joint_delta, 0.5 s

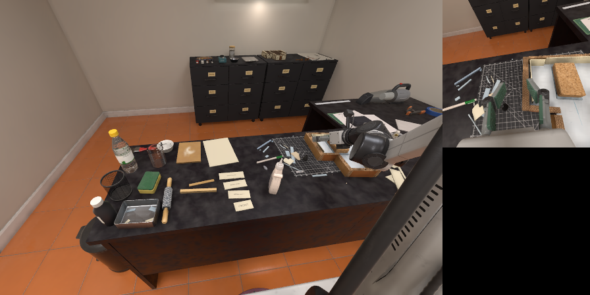R joints 42 25 140 41 55 124, 635 -371 862, 78 1 -62, 2 -100 0, 48. Torso joints 152. Base. Camera 64 188 1338, 76 -11 -64, -14 -99 0

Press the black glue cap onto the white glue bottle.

R480514580496521492497
